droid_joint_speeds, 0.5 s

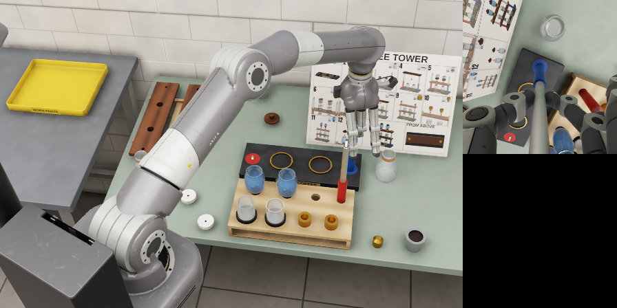R joints 2 65 -21 53 -1 77 97, 782 -137 203, 0 0 -100, -75 -66 0, 11, tips 0 -18 175, 30 101 174, 0 16 178, -30 95 176. Torso joints 833. Base. Camera -382 -606 1451, 54 41 -74, 55 -83 -7

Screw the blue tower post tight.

[0.03, 0.00, 0.07, 0.00, -0.06, -0.02, -0.31, 0.90, 0.000, -0.022, 0.007, 0.000, -0.012, 0.011, 0.000, 0.031, 0.011, 0.000, 0.000, 0.000, 0.000, 0.000, 0.000, 0.000]
